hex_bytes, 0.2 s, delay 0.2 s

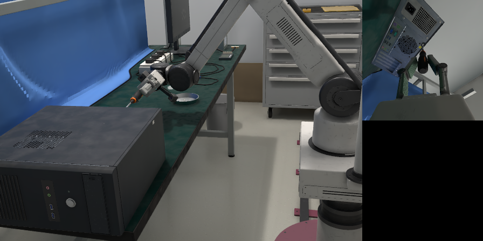R -158 416 1303, -23 0 -97, 73 -67 -17, 27. Camera 563, -2 37 93, 100 6 0

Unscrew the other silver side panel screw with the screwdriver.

8078027FF7FC802D52FFF
